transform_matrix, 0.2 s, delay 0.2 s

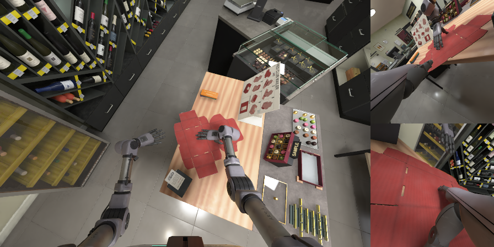R 480 -190 872, -1 -5 -100, 27 96 -5, 96, tips 15 -38 106, 30 143 97, 5 157 98, -20 145 97, -45 123 84. L 449 230 940, 16 -3 -99, -53 84 -11, 28, tips 56 -104 74, 30 -140 101, 5 -154 102, -20 -144 97, -44 -119 89. Base. Head 0 66. Camera 220 0 1785, 41 0 -91, 0 -100 0
right matrix: -0.963 0.270 -0.009 0.480 0.270 0.962 -0.048 -0.190 -0.005 -0.048 -0.999 0.872; gripper: 0.096; thumb: 0.015 -0.038 0.106; index: 0.030 0.143 0.097; middle: 0.005 0.157 0.098; ring: -0.020 0.145 0.097; little: -0.045 0.123 0.084
left matrix: -0.834 -0.529 0.158 0.449 -0.539 0.842 -0.027 0.230 -0.119 -0.108 -0.987 0.940; gripper: 0.028; thumb: 0.056 -0.104 0.074; index: 0.030 -0.140 0.101; middle: 0.005 -0.154 0.102; ring: -0.020 -0.144 0.097; little: -0.044 -0.119 0.089
base: 0.000 0.000 0.000
head: 0.001 1.153

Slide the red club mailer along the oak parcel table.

right matrix: -0.887 0.461 -0.019 0.491 0.461 0.886 -0.041 -0.162 -0.003 -0.045 -0.999 0.866; thumb: 0.015 -0.037 0.107; middle: 0.005 0.142 0.113; ring: -0.020 0.144 0.098; little: -0.044 0.124 0.084
left matrix: -0.834 -0.529 0.157 0.448 -0.539 0.842 -0.027 0.231 -0.118 -0.107 -0.987 0.940; index: 0.030 -0.143 0.097; ring: -0.020 -0.145 0.097; little: -0.044 -0.121 0.086
head: -0.001 1.153
